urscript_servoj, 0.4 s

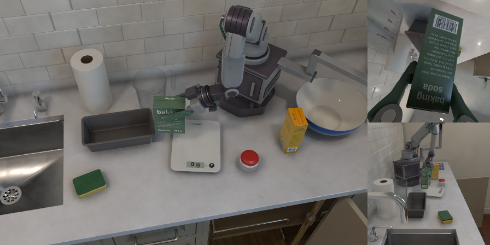R joints -13 44 145 66 -62 10, 353 -100 188, 45 -72 -52, 85 53 0, 49. Camera 975 380 1121, -51 -35 -79, -57 82 0
servoj([-0.2199, 0.7755, 2.5333, 1.1457, -1.0823, 0.1748])
rq_move(129)

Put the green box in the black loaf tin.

servoj([0.1151, 0.7467, 2.4500, 0.7905, -1.0603, 0.0425])
rq_move(154)
